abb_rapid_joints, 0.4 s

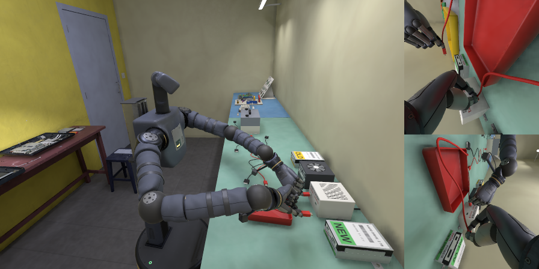R joints 66 61 -59 79 117 -49 -112, 673 -331 106, 79 6 -62, -8 100 0, 0, tips 15 37 125, 16 54 126, 6 44 67, -10 41 60, -21 40 54. L joints 74 -4 -76 56 39 -43 -30, 719 -145 49, 75 16 -64, -15 99 6, 0, tips 16 -39 125, 18 -51 126, 6 -44 65, -10 -42 58, -22 -41 52. Torso joints 587. Base. Camera 525 -931 627, -26 89 -37, 96 26 -6
T_ROB_R: MoveAbsJ [65.9,60.8,-59.3,79.2,116.9,-48.6,-111.7], vmax, fine, tool0;
T_ROB_R: g_MoveTo 0.0;
T_ROB_R: Set_thumb [15.0,37.3,124.7];
T_ROB_R: Set_index [16.2,54.3,125.7];
T_ROB_R: Set_middle [6.2,43.8,66.8];
T_ROB_R: Set_ring [-10.2,41.3,59.5];
T_ROB_R: Set_little [-21.3,40.2,54.0];
T_ROB_L: MoveAbsJ [73.9,-4.2,-75.9,56.3,38.6,-42.8,-29.8], vmax, fine, tool0;
T_ROB_L: g_MoveTo 0.0;
T_ROB_L: Set_thumb [15.6,-39.3,125.0];
T_ROB_L: Set_index [17.7,-51.3,125.7];
T_ROB_L: Set_middle [6.0,-44.5,64.8];
T_ROB_L: Set_ring [-10.1,-42.4,57.7];
T_ROB_L: Set_little [-21.7,-41.1,52.3];
Set_torso [587.1];
Set_base [0.0,0.0,0.0];

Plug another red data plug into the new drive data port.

T_ROB_R: MoveAbsJ [66.1,60.4,-59.4,78.7,116.8,-48.9,-111.7], vmax, fine, tool0;
T_ROB_R: g_MoveTo 0.2;
T_ROB_R: Set_thumb [15.2,42.8,122.9];
T_ROB_R: Set_index [17.2,48.6,123.8];
T_ROB_R: Set_middle [6.1,44.0,66.1];
T_ROB_R: Set_ring [-10.4,41.7,58.9];
T_ROB_R: Set_little [-20.8,40.2,54.2];
T_ROB_L: MoveAbsJ [75.5,-4.4,-78.3,53.6,41.5,-40.7,-30.3], vmax, fine, tool0;
T_ROB_L: Set_thumb [16.0,-50.3,121.2];
T_ROB_L: Set_index [18.6,-41.7,122.0];
T_ROB_L: Set_middle [6.0,-44.8,63.8];
T_ROB_L: Set_ring [-10.1,-42.6,57.0];
T_ROB_L: Set_little [-21.5,-41.6,51.6];
Set_torso [585.9];
Set_base [0.1,0.0,0.0];
